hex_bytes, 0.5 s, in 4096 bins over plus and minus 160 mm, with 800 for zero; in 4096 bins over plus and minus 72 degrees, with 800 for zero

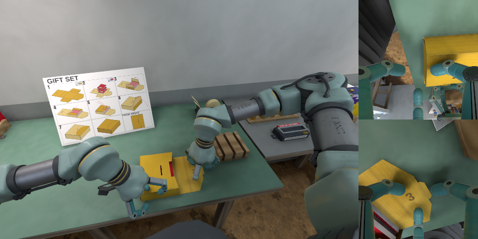R 75 544 369, -5 100 -2, 65 2 -76, 47, tips 0 -32 133, 28 16 132, -27 16 132. L -83 502 246, 43 90 8, -55 19 81, 47, tips 0 31 134, 28 -16 133, -28 -16 132. Base. Camera 552, 0 62 78, 100 0 0

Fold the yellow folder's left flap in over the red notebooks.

7FA7F782A8087F4800A9680080080080080080080080080080B805800800800800A7A8007FC80E800800800800800800800800800
